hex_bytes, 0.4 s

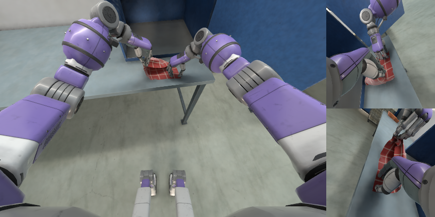R 72 468 469, 1 100 0, -100 1 9, 27, tips 15 26 124, 21 68 125, 4 68 125, -13 68 122. L -85 367 448, 0 100 0, -94 0 -34, 0, tips 14 -42 125, 23 -48 125, 4 -49 127, -13 -47 122. Base. Head 0 62. Camera 1284, 0 88 47, 100 0 0

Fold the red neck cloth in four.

80080682A800800800B89800800800800800800800800800800800800800800800800800800FFF800800800800800800800800800800800800800800800800800
